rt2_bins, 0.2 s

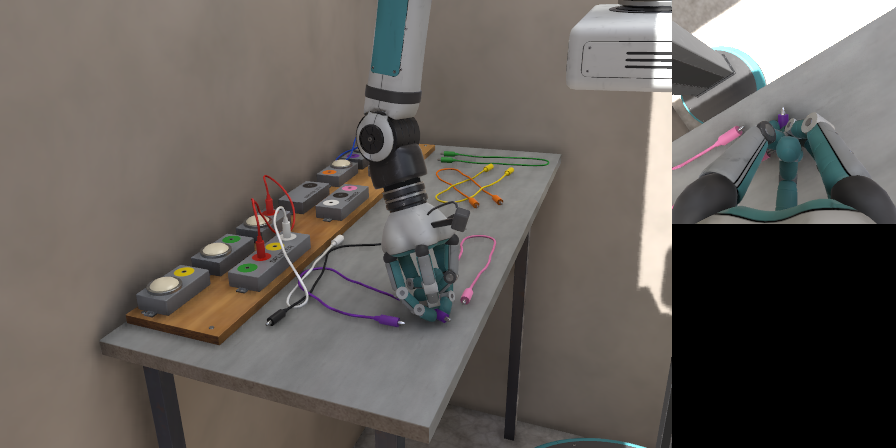R 297 322 17, -36 21 -91, 93 13 -34, 20, tips 0 21 114, -4 5 131, 7 9 145, 15 -15 89, -12 -4 145. Base. Camera 78 1074 473, 41 -83 -38, -91 -42 -5

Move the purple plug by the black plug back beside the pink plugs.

0 128 128 128 128 128 128 212 128 128 127 130 127 131 139 139 134 128 128 128 115 121 133 128 128 128
